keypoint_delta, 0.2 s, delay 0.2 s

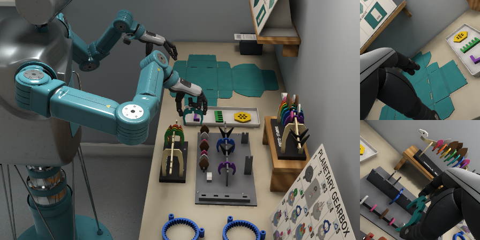R 41 827 1334, 10 100 0, 99 -10 -6, 42, tips 15 8 124, 15 86 125, 6 45 63. L -79 826 1734, 20 98 2, -97 21 -10, 96, tips 15 12 123, 21 -106 124, 4 -106 125. Base. Camera 1013, 0 54 84, 100 0 0

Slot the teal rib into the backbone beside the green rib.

R442503446513499497483503499t501513499i501487499m500500500 L500500500500500500500500500
